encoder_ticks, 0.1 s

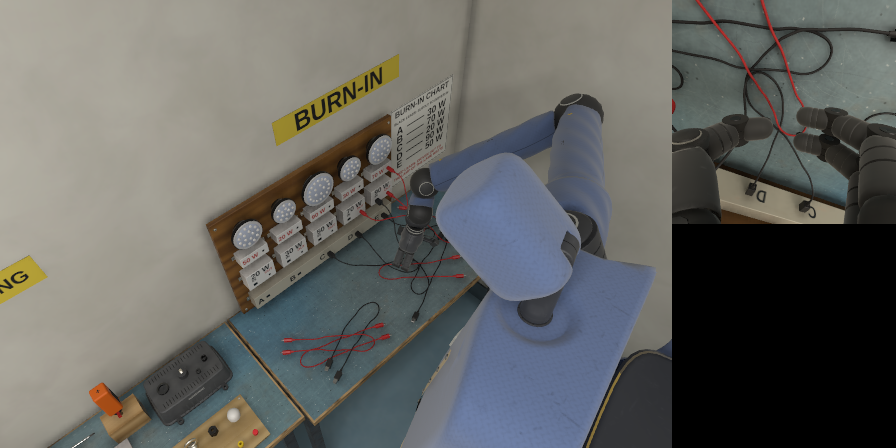R joints 61 77 -94 116 -55 -26 20, 552 -513 99, 18 -2 -98, -20 98 -6, 22, tips 0 -23 159, 15 22 160, -15 22 160. Torso joints 920. Base. Camera 8 395 1424, 47 -50 -73, -79 -61 -8
2743,2922,982,3366,1424,1751,2272,22,0,-23,159,15,22,160,-15,22,160,920,0,0,2048

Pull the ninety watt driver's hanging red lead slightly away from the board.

2736,2951,991,3320,1441,1805,2177,23,0,-23,158,15,22,160,-15,22,160,920,0,0,2048
